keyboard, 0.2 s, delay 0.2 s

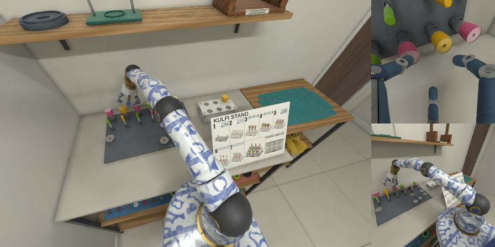R -343 595 686, -42 86 29, -80 -50 34, 74, tips 0 -45 146, 39 23 146, -39 22 146. Base. Head -14 50. Camera 763, 0 77 64, 100 0 0

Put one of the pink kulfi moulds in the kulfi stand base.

-
